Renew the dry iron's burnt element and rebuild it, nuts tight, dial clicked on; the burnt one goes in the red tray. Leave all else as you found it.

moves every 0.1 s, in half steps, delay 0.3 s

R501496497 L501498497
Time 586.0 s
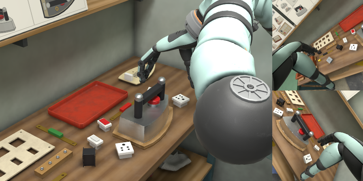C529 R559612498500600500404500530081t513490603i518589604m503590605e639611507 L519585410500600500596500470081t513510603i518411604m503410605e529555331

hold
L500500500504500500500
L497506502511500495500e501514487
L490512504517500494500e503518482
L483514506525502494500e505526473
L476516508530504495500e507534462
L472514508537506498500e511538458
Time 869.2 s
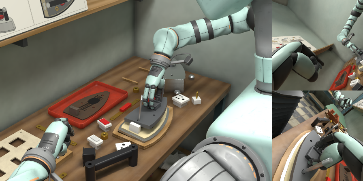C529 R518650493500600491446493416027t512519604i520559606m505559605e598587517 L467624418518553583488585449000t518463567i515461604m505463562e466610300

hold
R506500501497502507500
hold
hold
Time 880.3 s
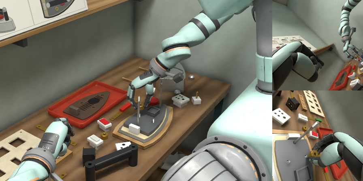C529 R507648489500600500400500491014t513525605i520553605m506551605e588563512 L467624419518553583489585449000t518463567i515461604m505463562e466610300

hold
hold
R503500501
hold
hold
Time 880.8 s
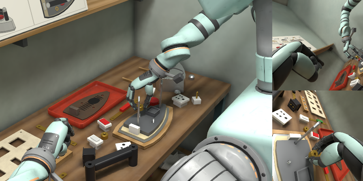C529 R507648489500600500400500491014t513525605i520553605m506551605e588563512 L467624418518553583489585449000t518463567i515461604m505463562e466610300

Rt500516495m499491496
hold
R502498499
R500506500500498500500
R499512498
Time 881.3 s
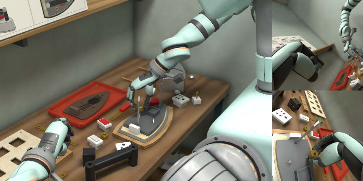C529 R507649489500600500400500491014t513525605i520553605m505551605e588563512 L467624418518553583489585449000t518463567i515461604m505463562e466610300

R500512500t500513496i499494499m500492497
R500508500t500511497i500495499m500494498
R502506499
R502504499m500493497
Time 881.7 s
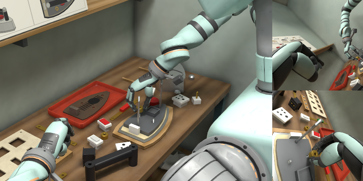C529 R507651489500600500401500490014t512526604i520553605m505551605e587565512 L467624418518553583489585449000t518463567i515461604m505463562e466610300

R502504499
R502506499
R503506501t501514496i499494498m499492496
Rt502515495m499491496
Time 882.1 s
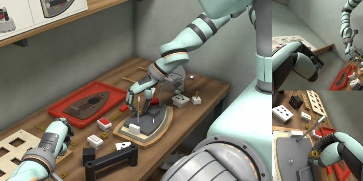C529 R507652489500600500400500490014t512525605i521553605m505551606e587566513 L467624418518553583489585449000t518463567i515461604m505463562e466610300

Rt502516495i498493498
Ri498494498
hold
R502494499
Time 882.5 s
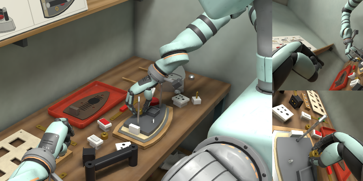C529 R507653489500600500400500490013t512526604i521552605m505551605e586566513 L467624418518553583489585449000t518463567i515461604m505463562e466610300

R503486498
R503480501t502513496i499494498m500492497
R502476499t501511497i499495499m500494498
R503484498
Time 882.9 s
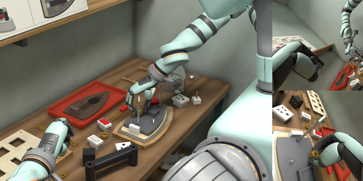C529 R507652489500600500400500490014t512526604i520553605m505551605e587565512 L467624419518553583489585449000t518463567i515461604m505463562e466610300

hold
R502498499m500493497
hold
hold
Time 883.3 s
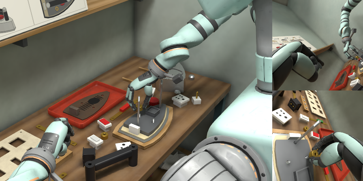C529 R507649489500600500400500490014t512525604i520553606m505551606e588563512 L467624418518553583489585449000t518463567i515461604m505463562e466610300

R502504499
R503512498
R502512499
R502508499
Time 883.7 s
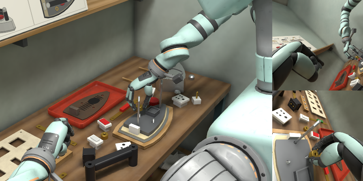C529 R507649489500600500400500490014t512525604i520553606m505551605e588564512 L467624419518553583489585449000t518463567i515461604m505463562e466610300

R502506499
R502504499
R502504499
R502506499i499494498
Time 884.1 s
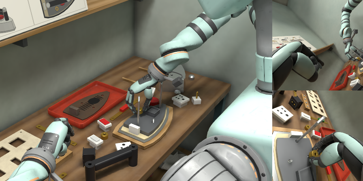C529 R507652489500600500400500490014t512525604i520553606m505551605e587566513 L467624419518553583489585449000t518463567i515461604m505463562e466610300

R502506499t501513496i499493498m500492497
Rt501515495i499493497m500491496
Rt502516495
hold
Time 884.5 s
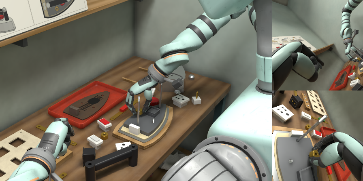C529 R507653489500600500400500490014t512525604i520552605m505551605e587566513 L467624418518553583489585449000t518463567i515461604m505463562e466610300

R503502501
R503494501
R502486499
R502478499t500511497i499496499m500494498
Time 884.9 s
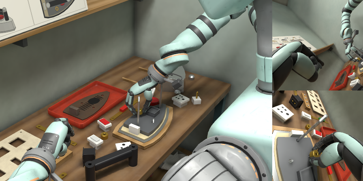C529 R507653489500600500400500490013t512525604i520552605m505550605e586566513 L467624418518553583489585449000t518463567i515461604m505463562e466610300

R503476498 L503496498
R503484498
Ri499495499m500494497
hold
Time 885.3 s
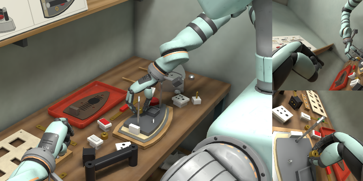C529 R507650489500600500400500490014t513525604i520553605m505550605e588564512 L467624419518553583489585449000t518463567i515461604m505463562e466610300

hold
R501504502
R502510503
R501512502
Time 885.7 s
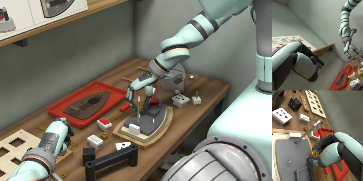C529 R507649489500600500400500490014t513525604i520553605m505550605e588564512 L467624418518553583489585449000t518463567i515461604m505463562e466610300

R502510499
R502506499
R503504501
R503504501
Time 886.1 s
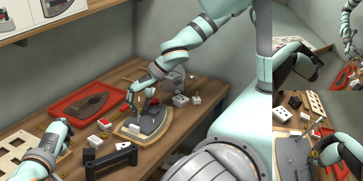C529 R507652490500600500400500490014t513525604i520553605m505550605e587566513 L467624418518553583489585449000t518463567i515461604m505463562e466610300

R502506499t500512496m500493497
Rt500514496i499494498
Rt501515495i499493497m500492496
Rt502516495i499493498m500491496
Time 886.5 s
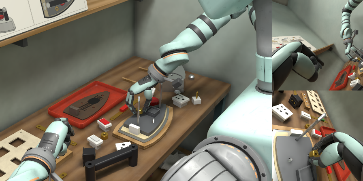C529 R507653490500600500400500490014t512525604i520553605m505551605e587566513 L467624418518553583489585449000t518463567i515461604m505463562e466610300

hold
hold
R503494498
R503484498e496482493
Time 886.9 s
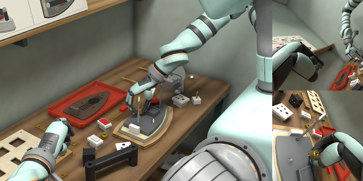C529 R507653490500600500400500490013t511525604i520552605m505550605e587567513 L467624418518553583489585449000t518463567i515461604m505463562e466610300

R502478499e495480492
R502476499
hold
R502492499
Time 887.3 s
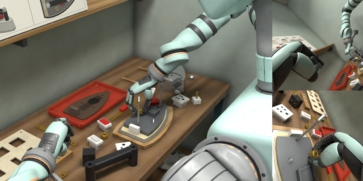C529 R507651490500600500400500490014t512525604i520552605m505550605e587564512 L467624419518553583489585449000t518463567i515461604m505463562e466610300

hold
hold
R501506497
R500514496
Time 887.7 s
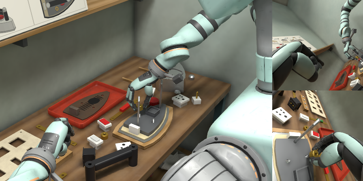C529 R507649490500600500400500490014t512525604i520552605m505550605e587563512 L467624418518553583489585449000t518463567i515461604m505463562e466610300

R500514496
R502510496
R503506498
R502504499
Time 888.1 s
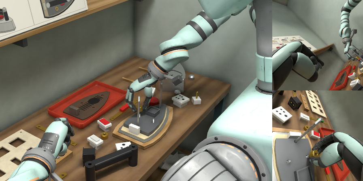C529 R507651489500600500400500490014t512525604i520552605m505550605e586565512 L467624418518553583489585449000t518463567i515461604m505463562e466610300

R502504499
R502506499
R502508499
R503506501
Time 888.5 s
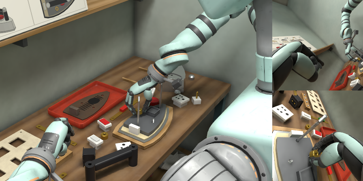C529 R507653489500600500400500490014t512525604i520552605m505550605e586566513 L467624418518553583489585449000t518463567i515461604m505463562e466610300

hold
hold
R502496499
R502486499
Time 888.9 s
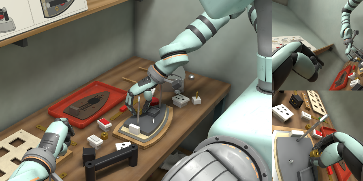C529 R507653489500600500400500490013t511525604i520552605m505550605e586566513 L467624418518553583489585449000t518463567i515461604m505463562e466610300

R503480501
R503476498
R503484498
Rt503516495i499492497
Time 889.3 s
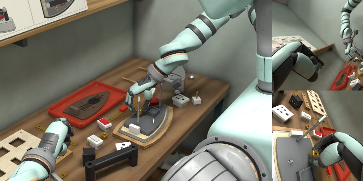C529 R506652489500600500400500490013t512525604i520552605m505550605e587564512 L467624419518553583489585449000t518463567i515461604m505463562e466610300

hold
hold
R504506500
R507512500
